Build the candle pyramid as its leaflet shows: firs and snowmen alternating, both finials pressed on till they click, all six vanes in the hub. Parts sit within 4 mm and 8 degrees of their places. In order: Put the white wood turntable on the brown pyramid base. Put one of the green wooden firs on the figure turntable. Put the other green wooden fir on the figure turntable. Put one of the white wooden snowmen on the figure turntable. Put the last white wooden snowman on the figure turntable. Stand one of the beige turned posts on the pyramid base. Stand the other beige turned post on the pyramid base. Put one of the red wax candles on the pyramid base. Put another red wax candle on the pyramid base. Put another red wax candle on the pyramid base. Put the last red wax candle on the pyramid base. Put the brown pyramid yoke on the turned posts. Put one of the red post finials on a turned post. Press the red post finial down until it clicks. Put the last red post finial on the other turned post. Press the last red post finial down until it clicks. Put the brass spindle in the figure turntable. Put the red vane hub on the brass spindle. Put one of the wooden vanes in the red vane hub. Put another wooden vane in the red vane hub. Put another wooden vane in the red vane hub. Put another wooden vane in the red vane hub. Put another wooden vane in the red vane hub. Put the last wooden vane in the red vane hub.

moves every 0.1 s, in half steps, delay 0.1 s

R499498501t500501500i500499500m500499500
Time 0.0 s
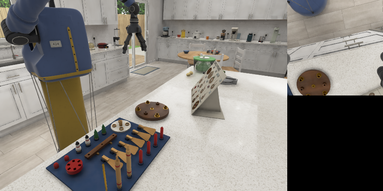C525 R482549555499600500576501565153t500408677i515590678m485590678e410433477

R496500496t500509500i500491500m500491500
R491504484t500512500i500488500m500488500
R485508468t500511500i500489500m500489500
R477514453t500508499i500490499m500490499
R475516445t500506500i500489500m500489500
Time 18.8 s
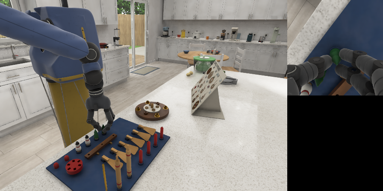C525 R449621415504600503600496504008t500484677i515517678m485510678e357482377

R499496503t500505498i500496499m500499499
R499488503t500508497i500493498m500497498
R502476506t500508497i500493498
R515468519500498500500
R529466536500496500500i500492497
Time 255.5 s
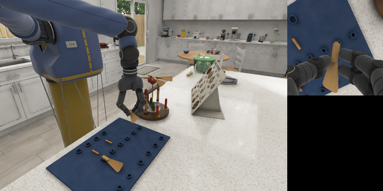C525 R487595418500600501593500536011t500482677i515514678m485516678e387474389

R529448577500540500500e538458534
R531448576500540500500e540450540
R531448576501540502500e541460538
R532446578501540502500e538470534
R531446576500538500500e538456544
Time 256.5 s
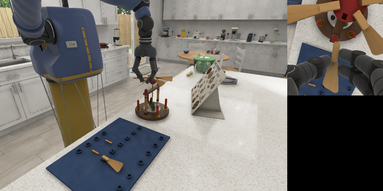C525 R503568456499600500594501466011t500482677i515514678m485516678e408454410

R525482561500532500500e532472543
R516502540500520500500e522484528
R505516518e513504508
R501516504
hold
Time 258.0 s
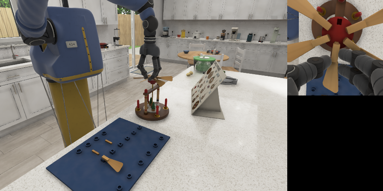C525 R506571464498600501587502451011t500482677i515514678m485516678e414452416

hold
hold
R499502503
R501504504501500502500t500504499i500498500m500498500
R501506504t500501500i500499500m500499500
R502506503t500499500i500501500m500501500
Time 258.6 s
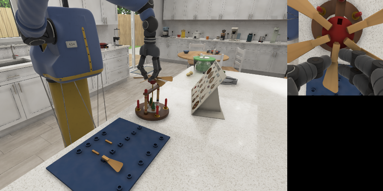C525 R506572465498600502587503451011t500482677i515515678m485516679e414453416

R501502502498500501500t500498500i500502500m500502500
R499498503t500496500i500504500m500503500
hold
Rt500499500
hold
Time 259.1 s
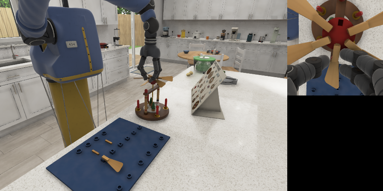C525 R506573464497600501587503451018t500478677i515518678m485519679e415453416

Rm500501499
hold
R501496504i500501500
R501486504
R499472503
R496456498500496500500
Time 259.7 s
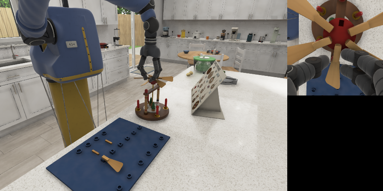C525 R507571464497600501587503451019t500479677i515520679m485520678e414452416

R490450485500490500500t500497499i500503499m500503500e477470502
R479462459500480500500e463472489
R470482436502470499500t500498500m500502500e453484474
R465508425502462499500i500501500e451500464
R464526420501460497500e454508461
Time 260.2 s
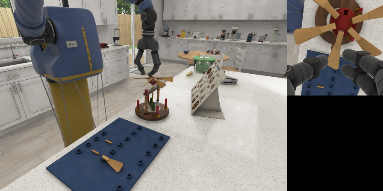C525 R502563454498600502594503466024t500476676i515522678m485522678e404446412

R464534420499462498500e458512464
R465534422500462500500e459514465
R464534423500462500500e460516467
R464534423501462497500e457516466
R463534421501460497500e460514470
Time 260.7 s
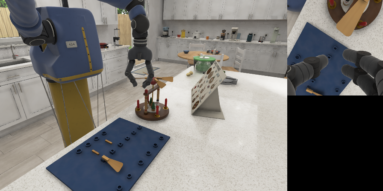C525 R493573433498600502600502501024t500476677i515522678m485522678e392449403

R463534421500460500500e463516472
R464534420500462500500e467516474
R465536422500462500500e467524469
R464534420502462499500e462544459
R464536423502462499500e462550459
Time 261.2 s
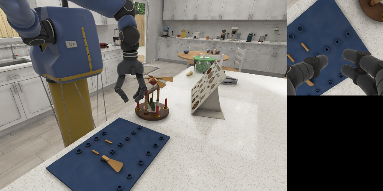C525 R483583411498600504593500536024t500476677i515522678m485522678e382454395

R463536421500462500500e463560457
R464534423500462500500e469550466
R465536422500462500500e473542472
R465538422500460500500e473548472
R463546421500460500500e476550473
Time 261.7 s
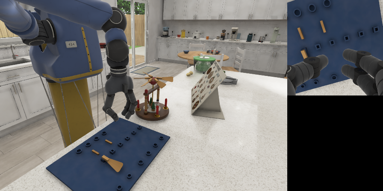C525 R474592390497600505575498566024t500476677i515522678m485522678e373466386

R465554425500462500500e484548477
R469564434500468500500e490564475
R474572445498472501500e497566478
R482578459497480499500e503560483
R489572476497488499500e507562485
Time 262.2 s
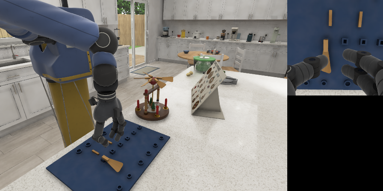C525 R466610372495600506552497585024t500476677i515522678m485522678e370480381

R494554492499494498500e501564484
R497532499e500544490
R499512503e505522497
Re507512500
hold
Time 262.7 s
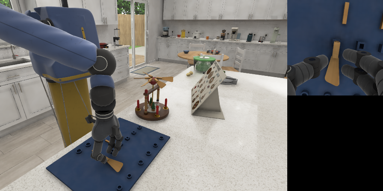C525 R465620370496600505549497587024t500476677i515522678m485522678e369488378

hold
R501506502
R501514502500500500500t500503500i500497500m500497500
R499516503t500503499i500499500m500498500
R499512503t500502500i500498500m500497500
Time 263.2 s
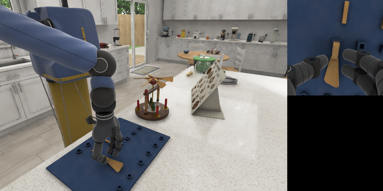C525 R465623369496600506549497587021t500478677i515521678m485521678e370490378

R499506503t500503499m500499500
Rt500504499i500498499m500498499
Rt500501500i500499500m500499500
Rt500498501
Rt500502501i500498501m500497501
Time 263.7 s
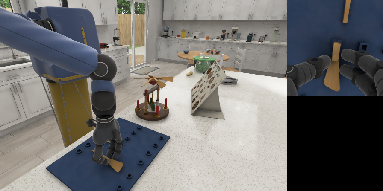C525 R465624369496600505549497587017t500481676i515520678m485519678e370491378

R499500506t500504500i500496500m500496500
R499502506t500505500i500496500m500495500
Rt500501500i500495500m500499500
Ri500496500
Rt500500499i500499500
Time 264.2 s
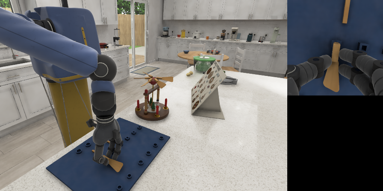C525 R465625370496600505549497587012t500482677i515515678m485517679e370491378

Rt500505498m500496498
Rt500506498i500499499
R499498503i500498499m500496499
hold
Ri500497499
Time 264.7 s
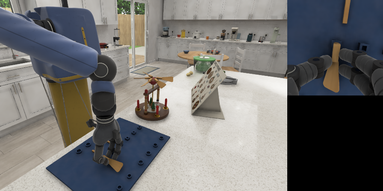C525 R465625370496600505549497587011t500483676i515516678m485517678e370491378

R498494504498500497500
R498492504497500495500
R498486504497500495500
R498480504
R501476504
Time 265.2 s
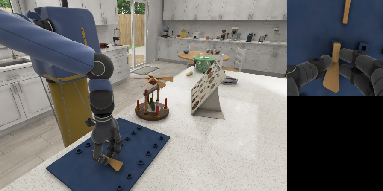C525 R465623370499600503548498587011t500483677i515516678m485517678e366490377

R501478504
R499484503
hold
hold
hold
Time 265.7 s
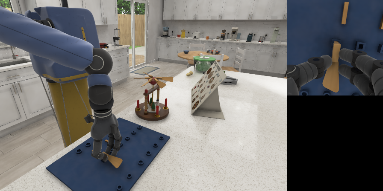C525 R464620370499600504548498587011t500483677i515516678m485517678e366489377

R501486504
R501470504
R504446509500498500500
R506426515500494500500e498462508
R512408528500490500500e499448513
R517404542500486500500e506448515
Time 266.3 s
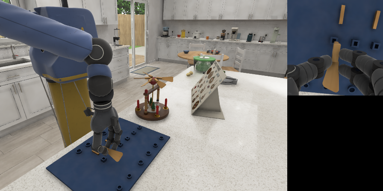C525 R465609372499600503546497589011t500483677i515516678m485517678e364480379

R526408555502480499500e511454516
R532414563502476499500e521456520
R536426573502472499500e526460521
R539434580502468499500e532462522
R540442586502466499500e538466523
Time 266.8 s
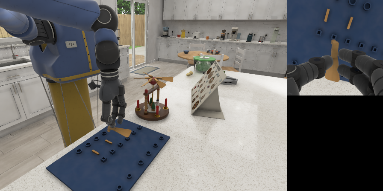C525 R473587387500600504527496596005t500487675i515513677m485514678e368467384

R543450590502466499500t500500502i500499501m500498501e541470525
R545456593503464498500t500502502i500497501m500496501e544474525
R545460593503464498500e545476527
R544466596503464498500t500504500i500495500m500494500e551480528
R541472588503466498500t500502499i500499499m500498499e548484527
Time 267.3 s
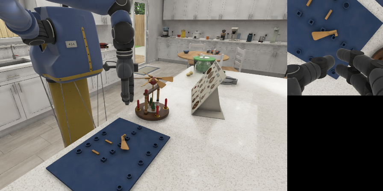C525 R484576410500600506495494600000t500489677i515511678m485510679e380459392

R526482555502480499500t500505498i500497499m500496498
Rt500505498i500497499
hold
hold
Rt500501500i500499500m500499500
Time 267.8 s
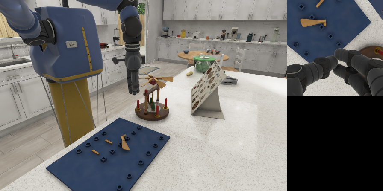C525 R488573418500600507483494598000t500493676i515508677m485507677e383457394

hold
hold
R498500501500504500500t500496500i500504500m500503500
R497504495500510500500t500486501i500512501m500512501
R495506489500518500500t500480501i500518501m500519501
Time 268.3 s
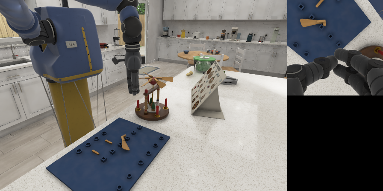C525 R488573418500600507485493599000t500491676i515509678m485508677e383458394

R494508487500524500500t500482500i500516500m500517500
R493512483500530500500m500511500
R492516481500534500500
R491520480500538500500i500502500
R491520477500538500500e490524485
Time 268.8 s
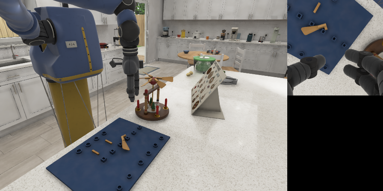C525 R487577413502600507510493599034t500471676i515527678m485527678e380464390

R491520477498538501500
R491520477498538501500
R491524480500538500500
R490524478500536500500
R488524476500538500500
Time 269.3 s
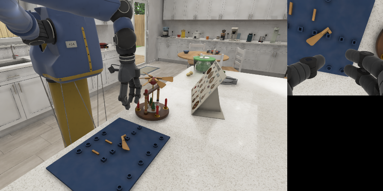C525 R484584407503600506543494590034t500471676i515527678m485527678e377470386

R490526478500538500500
R492528478500538500500e489526488
R492530478500538500500
R490532478500538500500
R490536478500536500500
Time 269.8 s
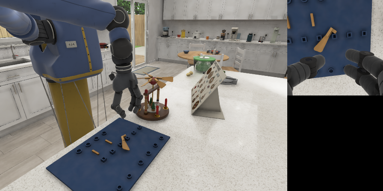C525 R482592400504600505571494570034t500471676i515527678m485527678e373477383

R491540477500536500500
R492546478500538500500
R491556477500538500500
R491566480500536500500e496548488
R493572483500530500500e500548490
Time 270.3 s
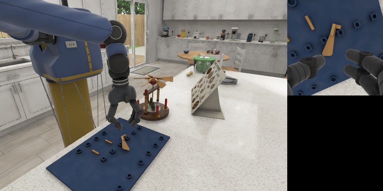C525 R480605393505600503590494542034t500471676i515527678m485527678e372487379

R495572489499522498500e504546492
R497558495499512498500e505542494
R497538499
R499514503
hold
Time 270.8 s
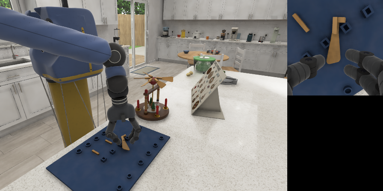C525 R479620390506600503595494529034t500471676i515527678m485527678e372495378

R501496504
hold
hold
R499502503499500503500
R499510503499500506500
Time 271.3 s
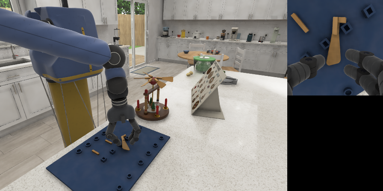C525 R479621391505600503595494530034t500471676i515527678m485527678e373495378

R501514502499500506500
R501516502499500506500
R500514500
R499514503
R498512504
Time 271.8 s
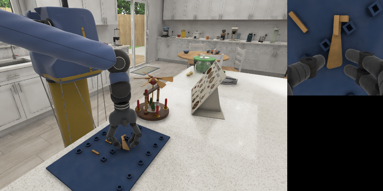C525 R479625390502600502595498530034t500471676i515527678m485527678e377498379

R498510504
hold
hold
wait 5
Rt500507500i500493500m500492500
Rt500511500i500489500m500488500
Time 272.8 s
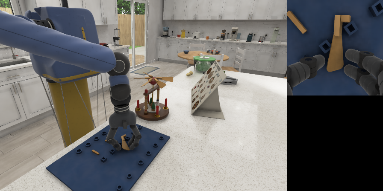C525 R479627390502600502595498530034t500471676i515527678m485527678e377499379

Rt500511500i500488500m500488500
Rt500501500i500499500m500498500
Rt500502499i500498499m500498499
Rt500503499i500498499m500497499
Rt500504500i500496500m500497500
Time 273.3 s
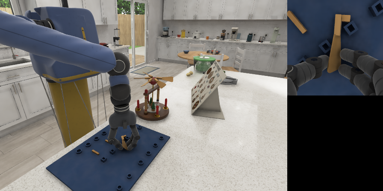C525 R479627390502600502595498530015t500480676i515518678m485517678e377499379

Rt500503501
Rt500499500i500500501
Rt500502499i500499499m500497499
Rt500502499i500498499
R499496503502500499500
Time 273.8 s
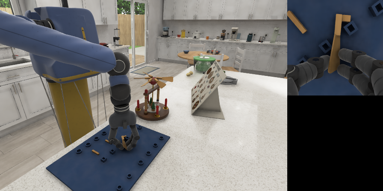C525 R479627390502600502595498530008t500484676i515514677m485514678e377499379

R498496501505498497500t500498501i500501501m500501501
R498496501508498494500t500500501i500500501m500499500
R498496501512500492500t500500501m500501501
R497496499515500490500t500501500i500499500m500499500
R494498499515500490500m500501500
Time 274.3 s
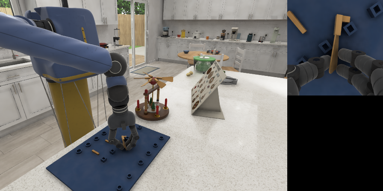C525 R479626390506599509595492530007t500485676i515514678m485513678e371501377

R497498499516498489500m500501500e466518489
R498496501516498489500
R500496500512500492500t500499501
hold
hold
